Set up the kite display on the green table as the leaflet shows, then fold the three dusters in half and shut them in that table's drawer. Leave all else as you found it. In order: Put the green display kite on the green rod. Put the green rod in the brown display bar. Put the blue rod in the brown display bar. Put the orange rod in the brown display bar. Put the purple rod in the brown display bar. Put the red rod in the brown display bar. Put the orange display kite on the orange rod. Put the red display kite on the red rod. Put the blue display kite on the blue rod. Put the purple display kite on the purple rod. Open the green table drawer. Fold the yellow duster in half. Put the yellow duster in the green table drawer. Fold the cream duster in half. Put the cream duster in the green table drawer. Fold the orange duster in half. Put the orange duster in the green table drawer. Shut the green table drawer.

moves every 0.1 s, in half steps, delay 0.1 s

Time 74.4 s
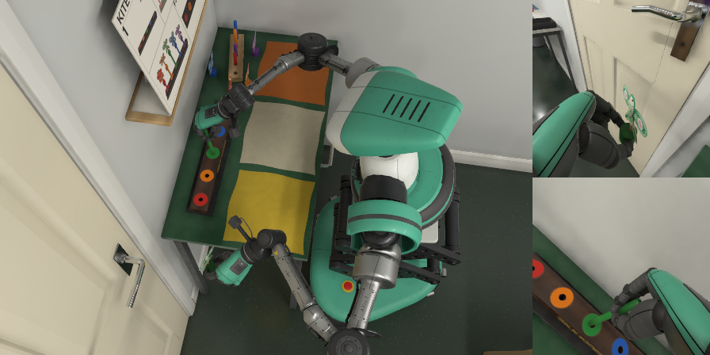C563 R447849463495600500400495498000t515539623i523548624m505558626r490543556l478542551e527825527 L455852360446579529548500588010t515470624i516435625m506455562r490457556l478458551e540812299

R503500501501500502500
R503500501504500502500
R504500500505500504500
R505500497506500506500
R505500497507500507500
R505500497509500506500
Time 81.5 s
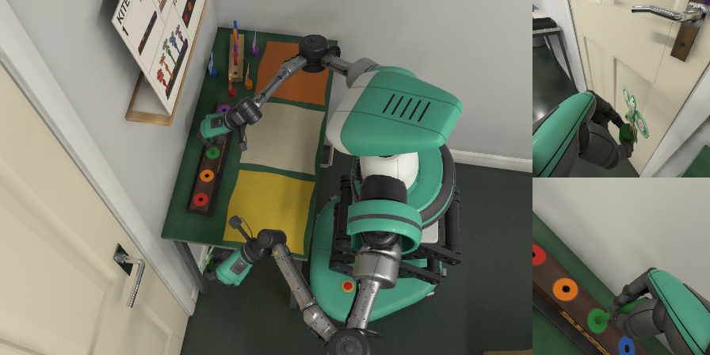C563 R448858463487599509401488497000t519541623i524548624m506557626r490543556l478542551e529828527 L455852360446579529548500588011t515471624i515435625m506455562r490457556l478458551e540812299

Rt499521490m500485492
R501502502i497489495
hold
R502502499
hold
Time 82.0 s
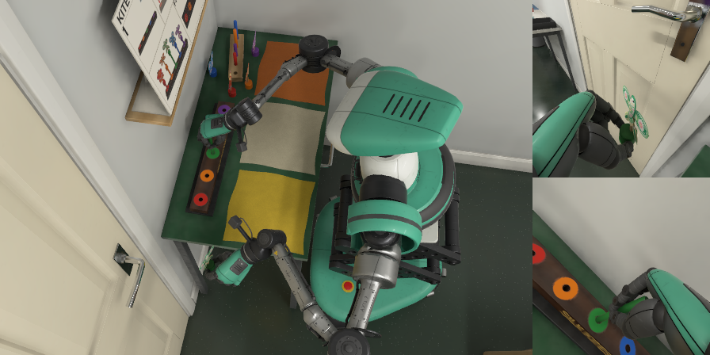C563 R448859463487599509401488497000t520540623i525549625m509557626r490543556l478542551e529829528 L455852360446579529548500588011t515471624i515435625m506455562r490457556l478458551e540812299

hold
R500500500
hold
hold
hold
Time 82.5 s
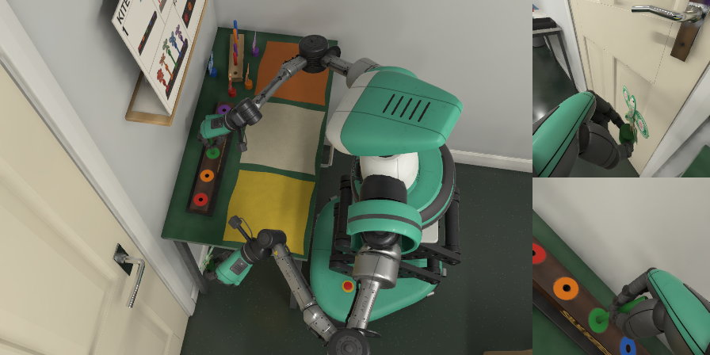C563 R448859463487599509401488497000t520540623i525549625m509557626r490543556l478542550e529829527 L455852360446579529548500588011t515471624i515435625m506455562r490457556l478458551e540812299

hold
Rt500523489m496483491
hold
hold
Rt499521491i495488495m503489495
Rt501518491i494486494m502498500
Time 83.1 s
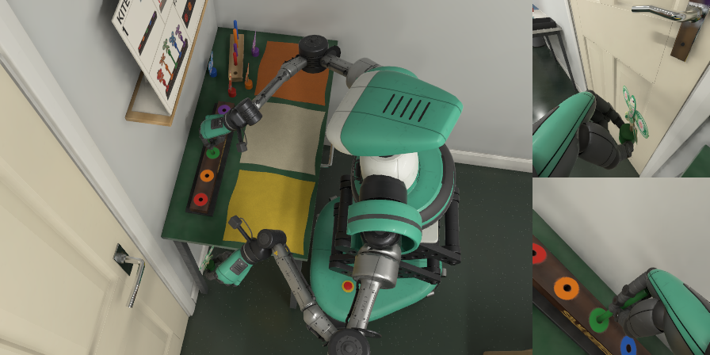C563 R448859463488599509401488497000t517546621i525550625m504543619r490543556l478542550e529829527 L455852360446579529548500588011t515471624i515435625m506455562r490457556l478458551e540812299

Rt502519491i494485493
R498502501t502520490m501496498
R501504497t502523488i493484493m499491495
Rt503525485i493481491m499490494
R497506499
